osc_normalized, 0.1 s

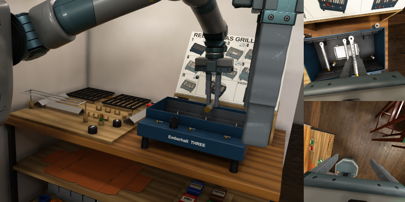R 668 -95 361, 0 0 -100, 0 -100 0, 128. L 564 623 172, 9 -2 -100, 99 -13 9, 17. Base. Camera 644 -469 468, -26 92 -27, 95 29 8

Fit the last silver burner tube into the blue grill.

[0.000, 0.000, 0.000, 0.000, 0.000, 0.000, -1.00, 0.120, -0.023, -0.056, -0.005, -0.010, 0.000, 1.00, 0.000, 0.000, 0.000]
